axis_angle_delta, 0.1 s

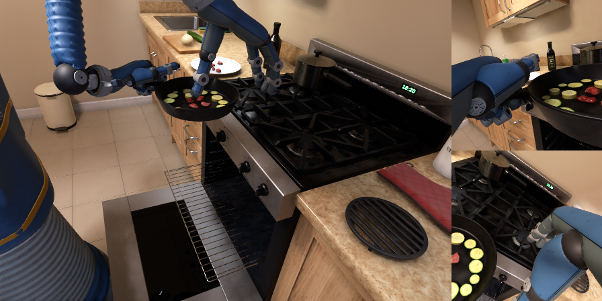R 711 -234 1151, 0 0 -100, 100 0 0, 154, tips 26 -17 196, 37 167 199, 7 168 200, -22 168 194. L 595 66 986, 61 8 -79, -49 -74 -46, 0, tips 106 -152 127, 38 -74 127, 9 -63 102, -17 -73 101. Camera 409 -827 1425, 37 72 -59, 91 -40 7

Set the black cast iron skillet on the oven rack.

right position: 0.0 0.0 0.0; rotation: -0.02 -1.00 -0.03 0.2
left position: -5.3 -3.5 -0.8; rotation: -0.89 -0.45 -0.10 5.0; thumb: 0.0 0.0 0.0; index: 0.1 -0.4 -0.9; middle: 0.1 -0.3 -0.2; ring: 0.0 0.0 0.0
